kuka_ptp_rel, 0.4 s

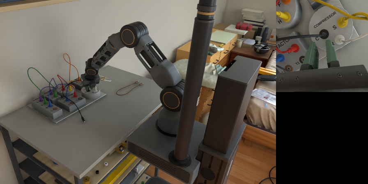R joints -2 40 97 -39 20 60, 629 -26 94, 45 -21 -87, -41 -91 0, 20. Torso joints 518. Base. Camera -283 806 772, 48 -72 -50, -82 -58 4

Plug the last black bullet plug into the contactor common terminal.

PTP_REL {A1 -4.29, A2 -1.52, A3 -8.96, A4 31.17, A5 28.07, A6 -27.20}
GRIP(30.6)
